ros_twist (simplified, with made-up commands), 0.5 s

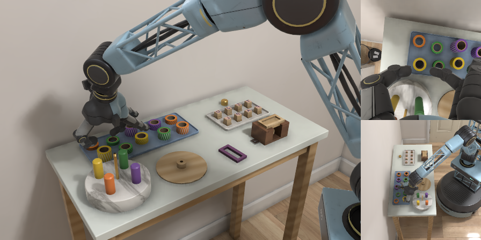R 784 -119 78, 24 -25 -94, -64 -77 4, 40, tips 0 -33 158, 30 123 159, 0 30 160, -30 123 159. Camera 368 702 676, 19 -83 -52, -98 -22 -1

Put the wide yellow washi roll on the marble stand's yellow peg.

twist: {linear: {x: 0.000, y: 0.000, z: -0.028}, angular: {x: 0.00, y: 0.00, z: 0.00}}
gripper: {position: 0.041}
thumb: {thumb_x: 0.000, thumb_y: 0.000, thumb_z: 0.000}
index: {index_x: 0.000, index_y: 0.000, index_z: 0.000}
middle: {middle_x: 0.000, middle_y: 0.000, middle_z: 0.000}
ring: {ring_x: 0.000, ring_y: 0.000, ring_z: 0.000}
